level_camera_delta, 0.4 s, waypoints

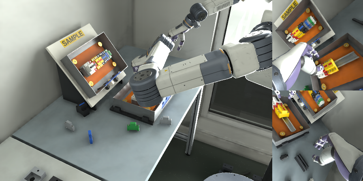R 209 658 1300, 0 100 0, -100 0 5, 26, tips 15 26 124, 24 67 125, 7 67 125, -10 40 66, -22 39 59. L 25 680 1057, 0 100 2, 89 1 -46, 21, tips 15 -21 124, 15 -69 125, 7 -45 63, -10 -43 56, -22 -41 51. Base. Camera 837, 0 59 81, 100 0 0

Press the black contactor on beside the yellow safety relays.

R499501500500500500499t500500500m500500500r500500500l500500499 L378445430508510495519t500512500i500485500m500501510r500502509l500502507 B500500500
